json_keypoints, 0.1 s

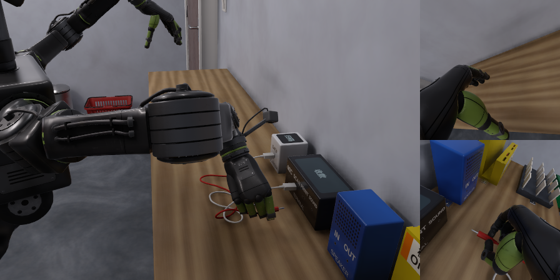R 431 -402 44, 30 -11 -95, -33 -94 1, 0, tips 19 35 106, 19 54 108, 6 45 62, -10 43 56, -22 42 51. L 516 269 287, 0 0 -100, -100 0 0, 96, tips 15 12 123, 21 -106 124, 4 -106 125, -13 -107 122, -28 -104 102. Base. Camera 11 -864 512, 47 77 -43, 85 -52 0
{"right": {"points": [395.2, -388.8, 157.5, 434.1, -392.6, 43.6, 427.5, -411.5, 43.7], "thumb": [18.5, 35.2, 105.7], "index": [18.7, 54.5, 107.8], "middle": [6.4, 45.0, 62.3], "ring": [-10.2, 43.1, 56.0], "little": [-21.8, 41.9, 51.1]}, "left": {"points": [516.1, 268.8, 407.2, 457.9, 268.8, 287.4, 573.9, 268.8, 287.1], "thumb": [15.1, 12.0, 123.1], "index": [21.1, -105.6, 124.2], "middle": [4.0, -106.2, 125.3], "ring": [-12.5, -106.9, 121.5], "little": [-28.1, -104.4, 102.2]}, "base": [0.0, 0.0, 0.000]}

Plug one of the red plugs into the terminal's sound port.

{"right": {"points": [409.7, -391.9, 142.2, 448.7, -397.5, 28.4, 441.4, -416.1, 28.5], "thumb": [20.3, 47.6, 98.8], "index": [21.7, 43.0, 100.3], "middle": [6.4, 44.9, 63.0], "ring": [-10.3, 43.4, 55.9], "little": [-21.2, 41.1, 51.3]}, "left": {"points": [517.0, 269.8, 406.6, 458.6, 269.7, 286.8, 574.6, 269.7, 286.4]}, "base": [0.1, 0.0, 0.000]}
